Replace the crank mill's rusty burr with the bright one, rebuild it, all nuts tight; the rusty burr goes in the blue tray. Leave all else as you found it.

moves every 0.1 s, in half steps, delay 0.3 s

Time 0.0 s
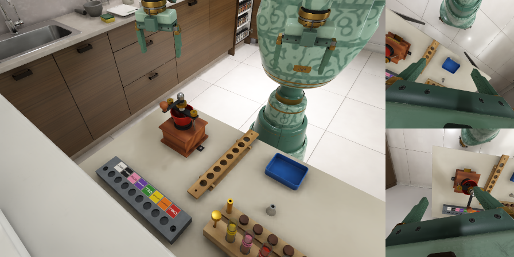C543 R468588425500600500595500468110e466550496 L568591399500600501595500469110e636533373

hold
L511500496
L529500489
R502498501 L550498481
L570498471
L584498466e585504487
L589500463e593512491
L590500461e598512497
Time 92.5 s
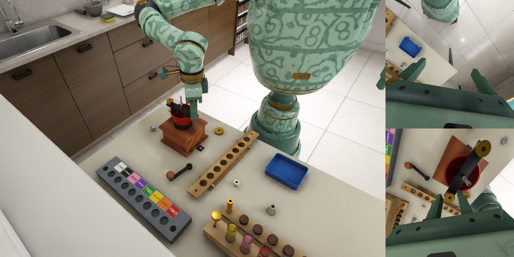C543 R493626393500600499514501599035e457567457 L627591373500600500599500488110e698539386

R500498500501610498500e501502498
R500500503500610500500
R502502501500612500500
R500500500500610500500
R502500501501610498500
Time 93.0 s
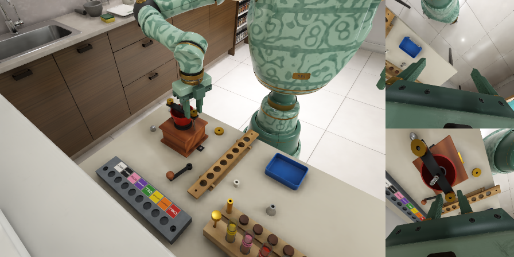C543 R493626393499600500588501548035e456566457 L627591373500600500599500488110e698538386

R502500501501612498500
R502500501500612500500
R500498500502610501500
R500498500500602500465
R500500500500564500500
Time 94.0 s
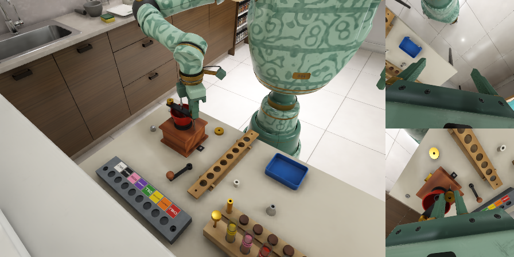C543 R493626393500600501531501405023e456564456 L627591373500600500599500488110e698538386

R499498502500392500500
R499496502500390500500
R499496502500388500500
R499496502500388500500e500506503
R499494502500388500500
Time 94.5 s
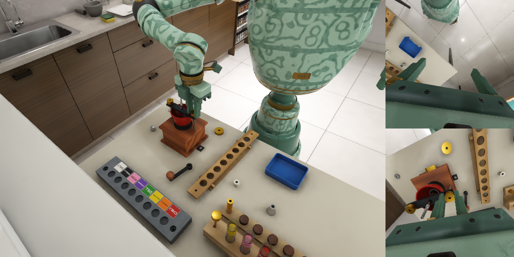C543 R493626393499600501582501443023e456565456 L627591372500600501599500488110e698538386

R499494502498388499500
R499494502498388499500
R499494502499390502500
R499494502499388502500e502510504
R499494502499388502500
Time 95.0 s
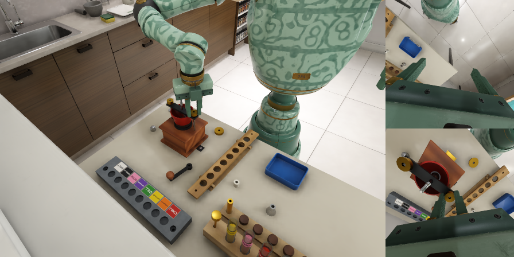C543 R493626393499600500594500533023e456566456 L627591372500600501599500488110e698539386

R499494502499388502500
R499494502497390500500
R499494502497390500500
R499494502499388502500
R500494500499388502500
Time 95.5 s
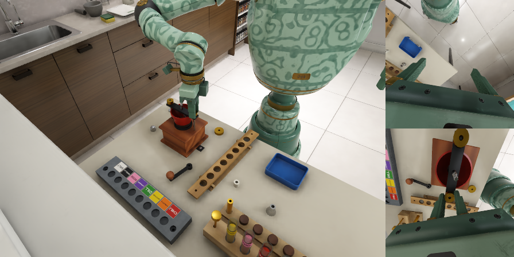C543 R493626394500600500508500600023e457568457 L627591372500600501599500488110e698539386

R500494500499390502500e503510502
R500494500497390500500
R500494500498390499500
R500494500500390500500
R500494500498390499500e503512502
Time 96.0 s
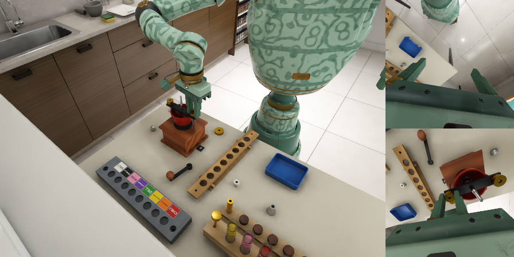C543 R493626394500600500425500566023e457570458 L627591372500600500599500488110e698538386

R500494500498388499500
R499494502498396499500
R500494500500436500500
R500494500500476500500
hold
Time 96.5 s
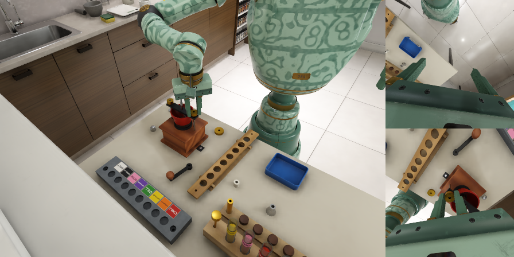C543 R493626394501600500409501459023e458573458 L627591372500600501599500488110e698539386

hold
R500494500500502500513
hold
R500496503500500500500
hold
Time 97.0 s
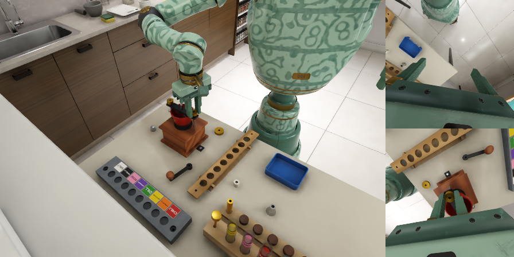C543 R493626394501600501419501442024e459573458 L627591373500600500599500488110e698539386

R502500501500508500500
R500500500500546500500
R500500500500588500500e497492500
R500500500500606500500
R502500501500610500500
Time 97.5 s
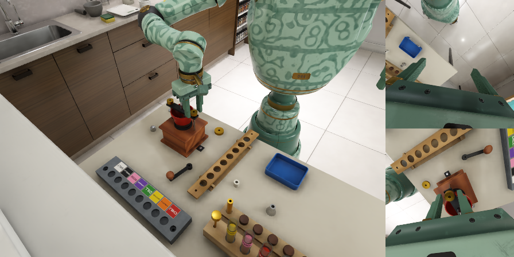C543 R493626394501600500417501444036e458573458 L627591373500600500599500488110e698539386

R502500501500610500500
R500500500500612500500
R499500502500610500500e499496502
R499500502500610500500
R502500501500610500500
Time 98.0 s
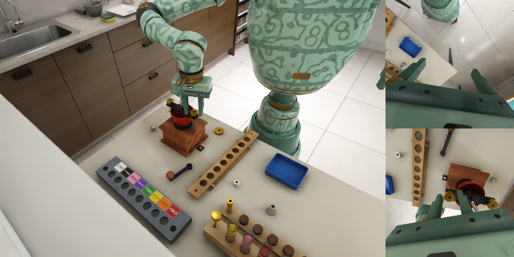C543 R493626393500600499410501544036e457569458 L627591373500600500599500488110e698539386

R500500500500612500500
R500500500501610498500
R500498500501608498500
R500500503500610500500
R500500503500612500500
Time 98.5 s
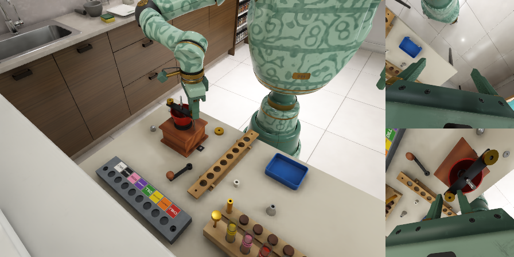C543 R493626394499600499483501599036e457568458 L627591373500600500599500488110e698539386

R499500502500610500500
R500500500501610498500
R500500500501610498500
R502500501500610500500
R502498501500608500500
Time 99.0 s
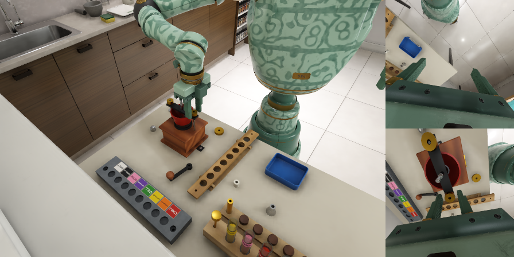C543 R493626394499600499583501556036e456566457 L627591373500600500599500488110e698539386

R502498501501610498500
R500500500501610498500
R499502502502610501500
R500500500502610501500
R502500501500604500465
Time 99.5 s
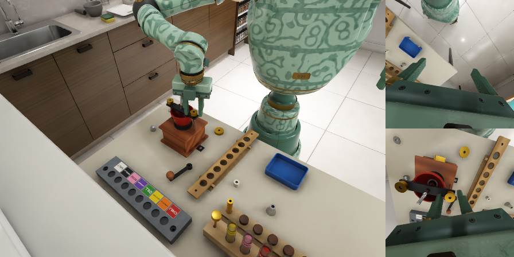C543 R493626394500600501590501457036e456564456 L627591373500600500599500488110e698538386

R500498500500564500500
R500498500500522500500
hold
R499498502500492500500
R499498502500454500500e501510506
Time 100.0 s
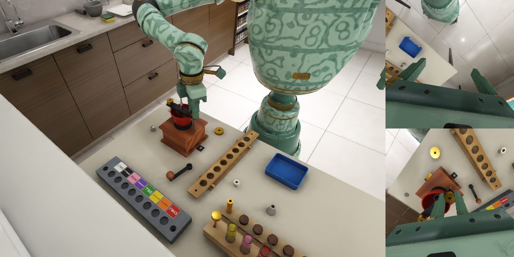C543 R493626393500600501531501405023e456564456 L627591373500600500599500488110e698539386

R499496502500412500500
R499496502500392500500
R499496502498390499500
R499494502498390499500
R499494502499388502500
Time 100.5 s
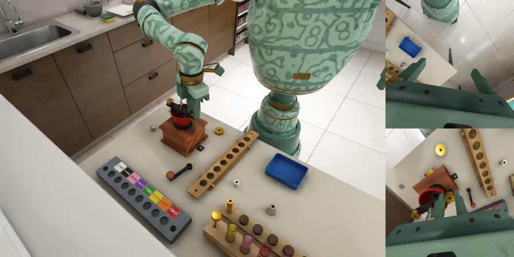C543 R493626394500600501569501428023e456565456 L627591372500600501599500488110e698539386

R499492502499388502500
R499492502499390502500
R499492502499390502500
R499492502499390502500
R499492502499390502500
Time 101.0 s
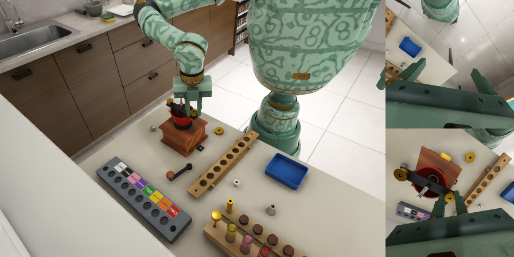C543 R493626394499600501597501523023e456566457 L627591372500600501599500488110e698539386

R499492502500390500500
R499492502498388499500
R500492500497388500500e502506504
R500492500499390502500e502510504
R500492500499390502500e501510506
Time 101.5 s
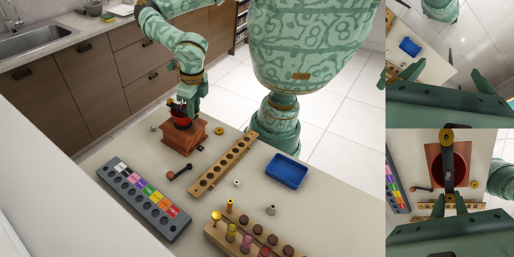C543 R493626394499600500539500592023e457567457 L627591372500600501599500488110e698538386

R500492500497390500500
R500492500497388500500
R500492500497390500500
R500492500498390499500
R499492502500390500500
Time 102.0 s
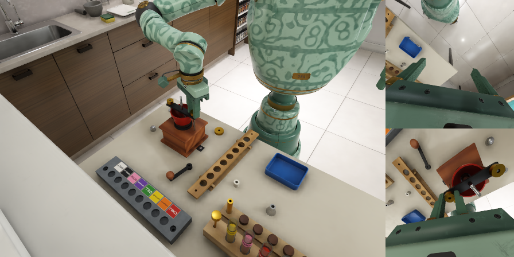C543 R493626394500600500440500580023e457570458 L627591372500600501599500488110e698539386

R499492502497390500500e505512504
R499492502497388500500
R499492502500398500500
R499492502500436500500
hold
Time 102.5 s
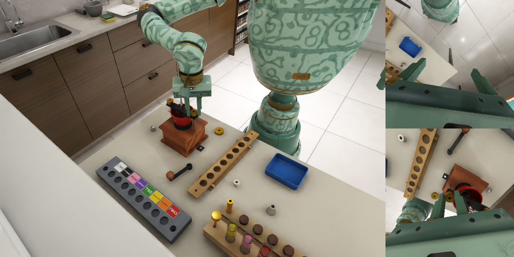C543 R493626394501600500402501478023e458573459 L627591372500600501599500488110e698538386

hold
hold
R499492502500500500512
hold
hold
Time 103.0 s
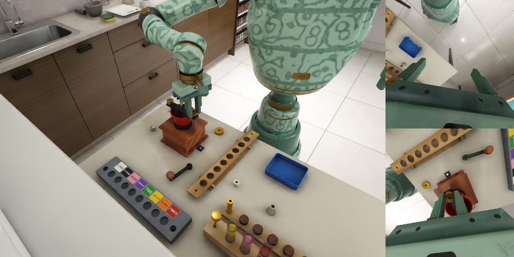C543 R493626394501600500418501442023e459574458 L627591372500600501599500488110e698538386

R502500501
R502500501500526500500
R502500501500570500500
R502500501500600500500
R500500500500608500500
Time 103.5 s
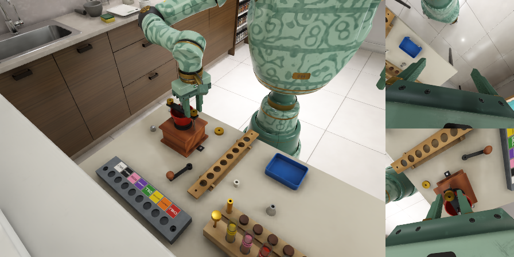C543 R493625394501600500414501449035e458573458 L627591372500600501599500488110e698539386

R500500500500610500500e497494500
R500500500501612498500
R500500500501610498500
R500500500500610500500
R500500503500610500500
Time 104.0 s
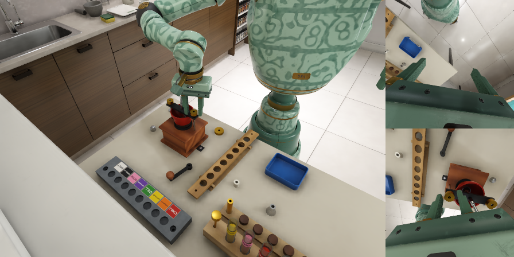C543 R493626394500600499406501535035e457570458 L627591373500600501599500488110e698539386

R502500501500610500500
R500500500502610501500
R500498500500610500500
R499500502500610500500
R499500502501610498500
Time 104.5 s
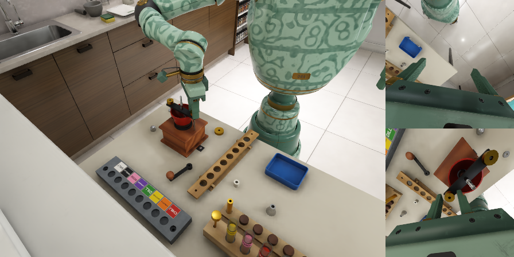C543 R493626393499600499493501600035e457567457 L627591373500600500599500488110e698539386

R500500500501610498500
R502500501500610500500e501502498
R502500501500610500500
R500500503500610500500
R499500502500610500500
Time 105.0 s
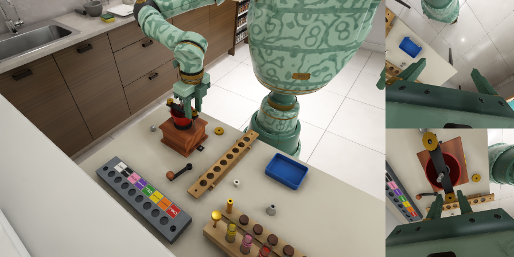C543 R493626393499600500582501557035e456566457 L627591373500600500599500488110e698539386

R500500500501610498500
R502498501501612498500
R502498501500610500500
R502500501500612500500
R502500501501608498500
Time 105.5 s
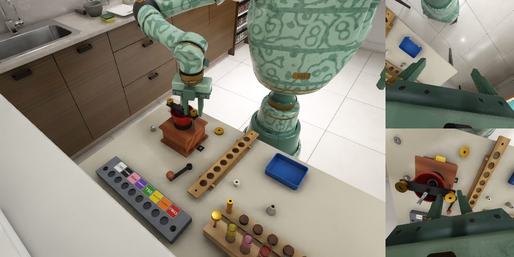C543 R493626394500600501590501457035e456565456 L627591373500600501599500488110e698539386

R500500500500586500465
R500500500500542500500
hold
hold
R499498502500474500500
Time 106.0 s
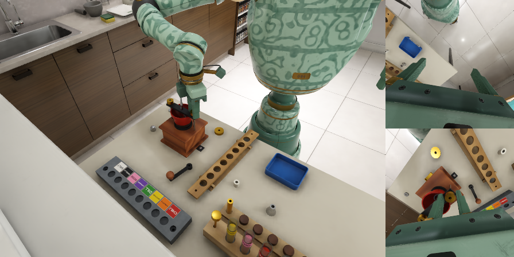C543 R493626394500600501531501405023e456564456 L627591372500600501599500488110e698539386

R499496502500430500500
R499496502500400500500
R499496502499390502500
R499494502499390502500
R499494502500390500500e500506503
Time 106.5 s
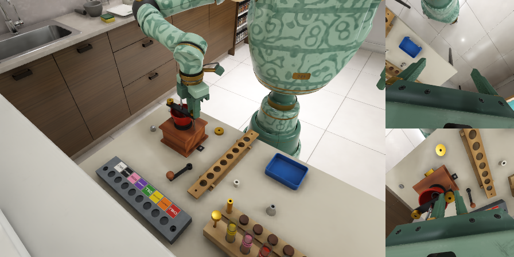C543 R493626394500600501561501421023e456564456 L627591372500600501599500488110e698539386

R499492502500388500500
R499492502499390502500
R500492500497388500500
R500492500500390500500
R500492500500390500500e502510504
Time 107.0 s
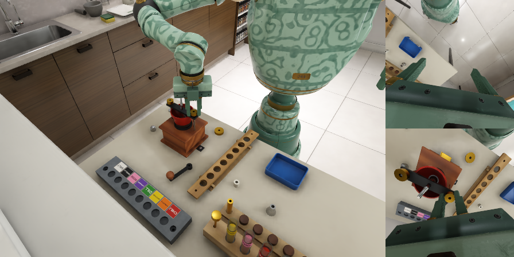C543 R493626394499600501597501523023e456566456 L627591372500600501599500488110e698539386

R500492500497388500500
R500492500497388500500
R500492500499390502500
R500492500499388502500
R500492500500390500500
